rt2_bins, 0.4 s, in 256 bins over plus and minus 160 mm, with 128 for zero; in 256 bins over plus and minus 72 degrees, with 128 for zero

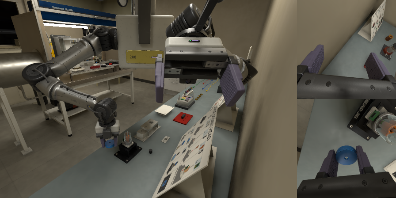R 394 -148 959, 1 0 -100, -16 99 0, 43. L 704 98 1324, 85 -8 -51, -9 -100 0, 94. Base. Camera 899 31 1394, -92 -1 -39, -1 100 1

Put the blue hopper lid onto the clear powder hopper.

0 94 173 170 128 127 199 166 128 128 128 128 128 128 0 128 128 128
